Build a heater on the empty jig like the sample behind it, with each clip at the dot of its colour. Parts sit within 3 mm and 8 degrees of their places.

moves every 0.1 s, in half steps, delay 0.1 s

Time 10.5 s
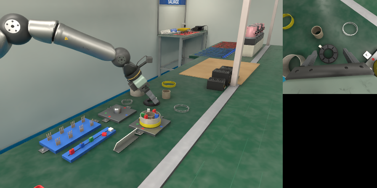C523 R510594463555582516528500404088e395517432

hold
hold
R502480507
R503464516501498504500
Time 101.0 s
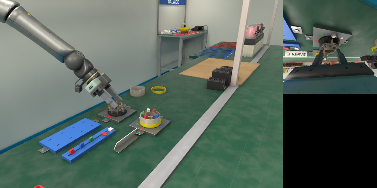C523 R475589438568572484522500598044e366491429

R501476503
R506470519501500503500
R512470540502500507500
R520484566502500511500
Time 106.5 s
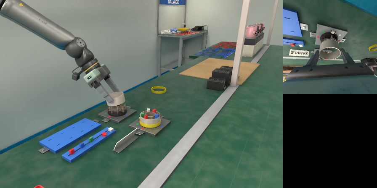C523 R472582438558581487522499597071e368487416

R500506500
R503504497
R504504499
R504502499
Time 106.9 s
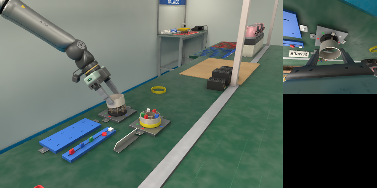C523 R472584438558581487522500597071e368488417

R504500499501500503500
R504502499502500507500
R504502499502500511500
R502504501504500512500
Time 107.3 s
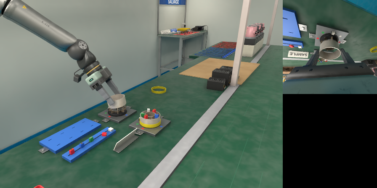C523 R473585438556582487522500597071e370488416

R500506500504500512500
R500508500502500511500
R500508500502500511500
R500508500502498511500
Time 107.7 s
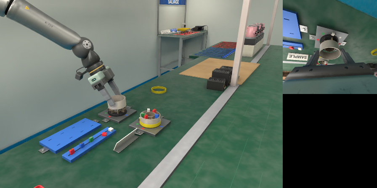C523 R474586438548587489522500597071e374489413

R502510501503500510500
R500516500500500506500
R500520500499500502500
R500520500
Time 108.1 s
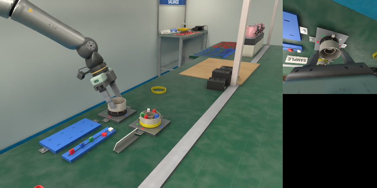C523 R474589438542590491522500598071e377491412

R500518500
R500510500
hold
hold
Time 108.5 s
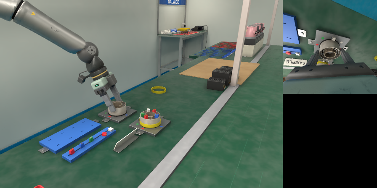C523 R474592438542590490522500597071e378492413

R500500500500500500508
hold
hold
hold
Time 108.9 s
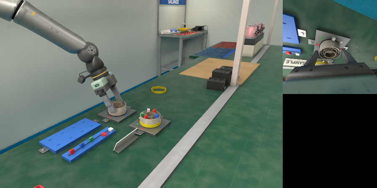C523 R474592438542590490522500597079e378492413

R500498500
R500480500
R501462503
R512458515499498496500
R525466532500494494500
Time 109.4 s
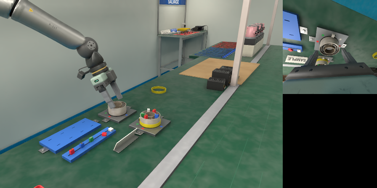C523 R474587439542590491522500598079e377491412

R542482557499490489500
R558494577500486483506
R563498587500484481500e527536551
R564496585501484479500e527540551
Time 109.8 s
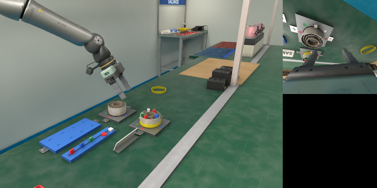C523 R485583453551586494513499599085e380495417

R564498590501484479500
R565498588499484478500
R563496587499484478500
R563496587501484479500
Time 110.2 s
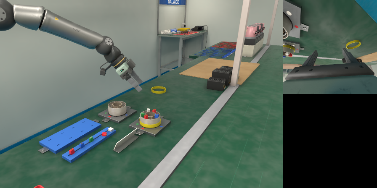C523 R499582472564577501501498600085e387505427

R565498588501486479500
R564498590501484479500
R561504587501484479500
R558512577501484479500
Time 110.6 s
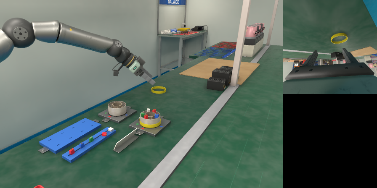C523 R513582491574566509489499599085e395520437

R540534556501488485500
R523550531
R510548514
R503536503
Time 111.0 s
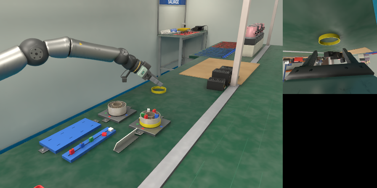C523 R521590502578560514483500598085e401538443

R500516500
hold
hold
R501500498
hold
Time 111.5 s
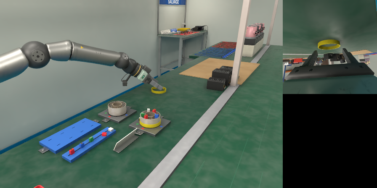C523 R521593502579560514483500598085e401540444

hold
R500516500
R500528500
R500524500
R500508500
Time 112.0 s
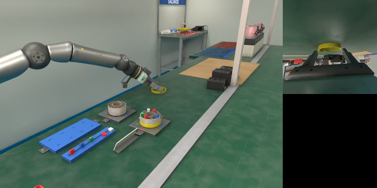C523 R521597502579560514483500598085e401542444

hold
R500502500500500500489
hold
hold
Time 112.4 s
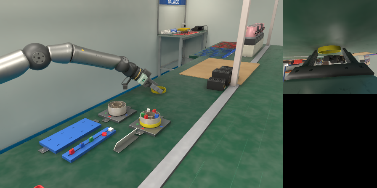C523 R521598502579560514483500598085e401542444

hold
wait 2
R501482498
R499460497
R496434494
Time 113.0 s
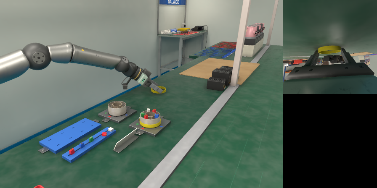C523 R521597502579560514483500598075e401541444

R488424485
R469440460499506497500
R451466434498514493500
R441484420499516491500
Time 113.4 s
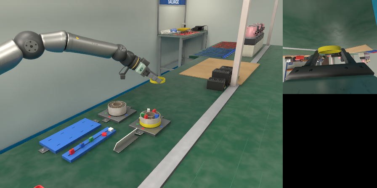C523 R517582497579559513484500599075e397528441

R441494414501516492500
R439500413500516494500
R438500415498516493500
R438500415498518493500e408488557
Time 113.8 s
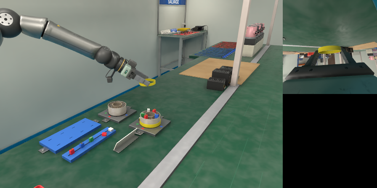C523 R504580479584554503496500600075e378511447

R438500415500518494500e409504562
R440500416500516494500
R440498416498516493500
R439498418499516491500
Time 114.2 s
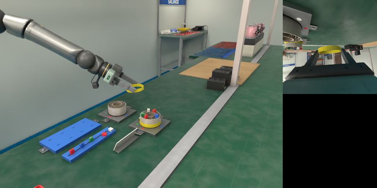C523 R490580460586550493508500600075e358511460

R441498420499516491500
R448502431498514493500
R459508446498512495500
R477518469
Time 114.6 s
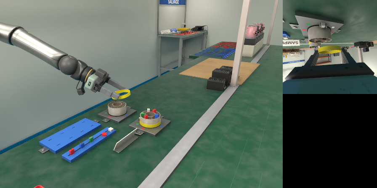C523 R477580442588545483519499598075e344519470

R490524486
R498518495
hold
hold
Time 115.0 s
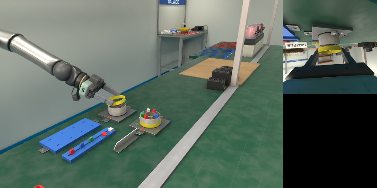C523 R473584438588544480522500598075e341526475

hold
R501504503501500498500
R501508503
R501508503
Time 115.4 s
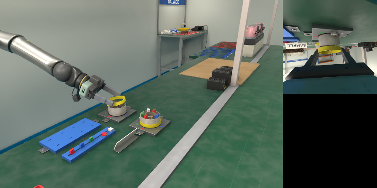C523 R474585438588543480522500598075e341527475

R502506501
R504504499
R504504499
R503506499501500503500
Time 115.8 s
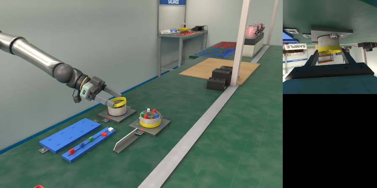C523 R474586438588543480522500598075e342529476

R501506498502500507500
R501506498503500510500
R502506501502500511500
R502508501502500511500
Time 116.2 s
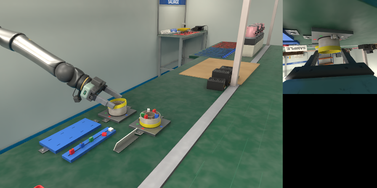C523 R474587438585548481522499597075e344524473

R502508501502500513500
R500512500503500516500
R500508500505500516500
R499510502
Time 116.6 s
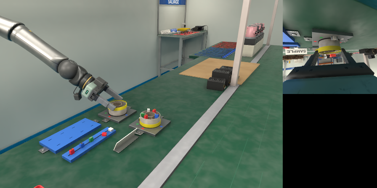C523 R475589438580558482523500597075e350511462

R500514500
R499518502
R501516498
R498516499
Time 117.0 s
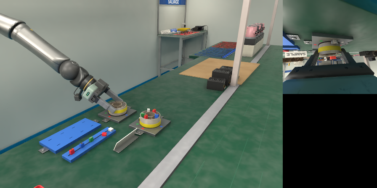C523 R475592438578560482523499597075e353508459

R500512500
R501506498
hold
hold
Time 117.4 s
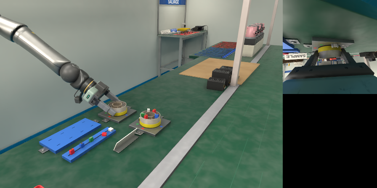C523 R475595438578560482522499597075e354511461

hold
R500500500500500500508
hold
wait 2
R500492500
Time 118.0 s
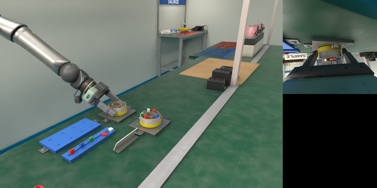C523 R475595438578560482522499597083e354511461

R500476500
R500464500
R500462500
R499466497504506501500
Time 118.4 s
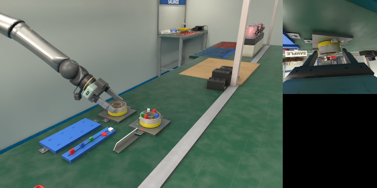C523 R475590438578560482523499597083e353506457

R496468488511518506500
R491476476516528508500
R487486464516530508500
R483498458516530508460
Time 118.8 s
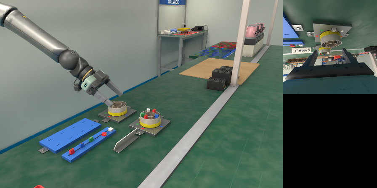C523 R474583435574564477535493594083e356495443

R481502451519532507460
R481504451519532507460
R481502451516532508471
R481502449516532508500
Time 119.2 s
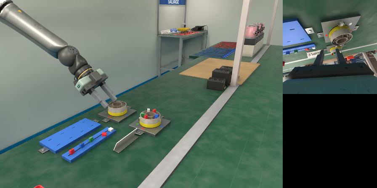C523 R470583425564571470556483581039e358490434

R481502451518530508500
R481504451518530508500
R481502451516532508500
R480502453516532508500
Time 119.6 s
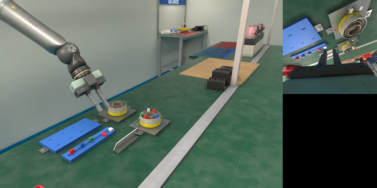C523 R465584414552579466575478563019e360487426

R480502453518532508500
R480504453518530508500
R482502454518530508500
R480502453516532508500
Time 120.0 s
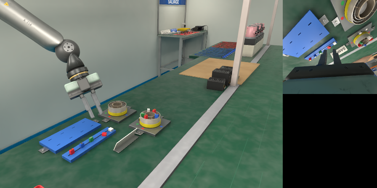C523 R461584403539586466589475539019e362485419

R480502453516532508500
R480502453519532507500
R482502454519532507500
R481502456516530508500
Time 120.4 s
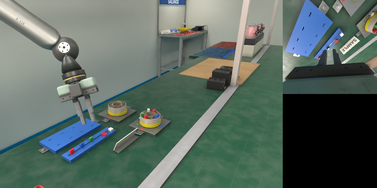C523 R456585393526592471596477513019e363484413

R481502456516530508500
R481500456516532508500
R481500456518532508500
R481504457518530508500
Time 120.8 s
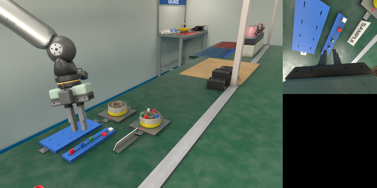C523 R452585383515597478597482486019e365484408

R484506461516530508500
R488512468516530508500
R489520475517530506500
R491526484517530506500
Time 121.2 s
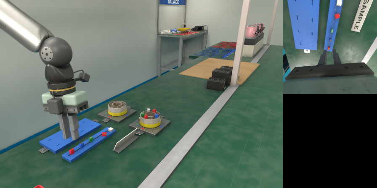C523 R448586375505599490592491462019e369485403

R494528494514526507500
R498522499509516505500
R499510502504506501500
hold
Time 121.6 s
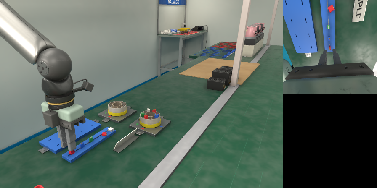C523 R447592373500600500584500445019e374487401

hold
R499512497
R499522496
R501518498
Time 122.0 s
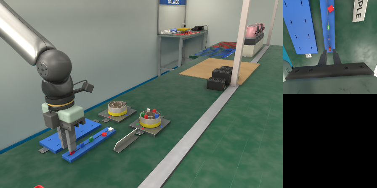C523 R447593373500600500583500445019e375488401

R500508500
hold
hold
R500500500500500500482
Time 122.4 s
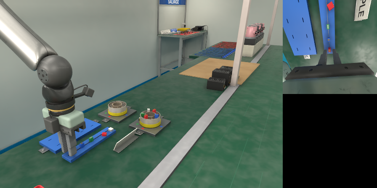C523 R447595372500600500583500445019e376488401

hold
hold
hold
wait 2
R500484500e494496506
